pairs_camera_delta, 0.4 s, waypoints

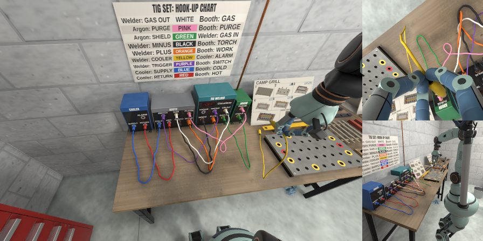R 342 35 431, 0 60 80, -56 -67 49, 1, tips 0 -6 148, 12 7 147, -6 3 149. Base. Head -8 46. Camera 685, 0 -69 -72

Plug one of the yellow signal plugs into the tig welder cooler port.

position x=-74 y=-11 z=+61 rotation rx=-0.1 ry=+0.0 rz=+0.7 grip=-1 thumb thumb_x=+0 thumb_y=+13 thumb_z=-8 index index_x=-15 index_y=-8 index_z=-9 middle middle_x=+19 middle_y=-10 middle_z=-13 | base forward=+0 left=+0 turn_left=+0.0
